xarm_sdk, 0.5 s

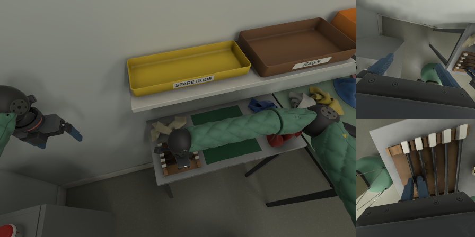R 639 169 26, 0 0 -100, 100 3 0, 12. L 728 562 239, 0 0 -100, 0 -100 0, 110. Base. Camera 417 211 748, 52 -9 -85, -21 -98 -3
right.set_servo_cartesian([638.7, 168.7, 26.4, -179.9, 0.2, 91.5])
right.set_gripper_position(95)
left.set_servo_cartesian([728.2, 562.2, 239.1, 179.9, 0.1, 0.0])
left.set_gripper_position(850)
base.move(0.0, 0.0, 0.0)

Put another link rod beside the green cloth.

right.set_servo_cartesian([638.2, 167.4, 36.4, -179.8, 0.2, 91.5])
right.set_gripper_position(3)
left.set_servo_cartesian([728.0, 562.1, 239.3, 180.0, 0.1, 0.0])
base.move(-0.1, 0.0, 0.0)
